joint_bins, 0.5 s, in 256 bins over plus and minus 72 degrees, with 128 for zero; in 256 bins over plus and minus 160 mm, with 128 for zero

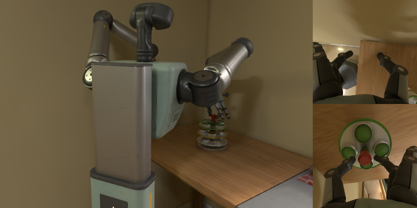R joints 118 17 -129 78 -65 32 -83, 626 -159 193, 0 0 -100, -61 -79 0, 45, tips 0 -32 145, 23 99 132, 0 30 146, -23 102 129. L joints 148 21 -138 122 -73 18 -40, 497 277 299, 24 44 -87, 87 -49 0, 59, tips 0 40 145, 23 -101 131, 0 -38 147, -23 -102 129. Torso joints 719. Base. Camera -836 -468 582, 88 41 -22, 42 -91 1

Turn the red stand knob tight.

129 127 126 129 130 129 27 91 128 128 128 128 128 128 128 128 128 128 128 128 128 128 128 128 128 128 128 121 128 128 128 128 128 128 128 128 128 128 128 128 129 128 128 128
